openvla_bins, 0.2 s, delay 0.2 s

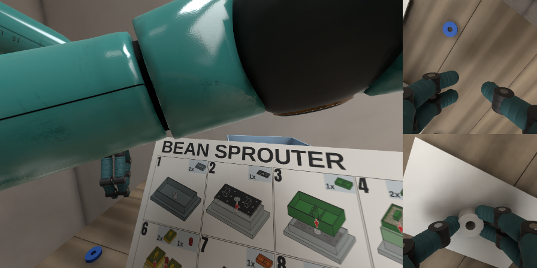R -224 261 112, 0 98 20, -30 -19 93, 17, tips 0 -18 145, 12 14 146, -12 17 146. L -184 121 315, 0 98 20, -26 -19 95, 24, tips 0 21 145, 12 -20 147, -12 -20 147. Base. Camera 312, 0 -98 -20

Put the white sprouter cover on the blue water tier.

130 94 123 128 147 132 4 128 131 126 128 125 127 128 125 127 128 128 128 128 128 128 49 128 128 128 128 128 128 128 128 128 128 128 128
